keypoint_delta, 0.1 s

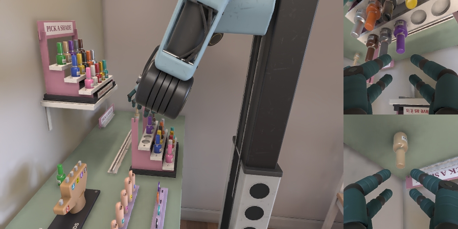R -168 411 1177, -46 81 35, -61 0 -79, 29, tips 18 -23 131, 19 23 131, -19 22 131, -19 -22 131. L -72 308 810, -49 81 32, -55 0 -83, 28, tips 19 22 131, 19 -22 131, -19 -22 131, -19 22 131. Base. Camera 511, 2 37 93, 100 -6 0

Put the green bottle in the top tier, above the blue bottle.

R500500500502500503497500496i500500500m500500500r500500500 L486448478503502495499499498t500500500i500500500m500500500r500500500 B500500500
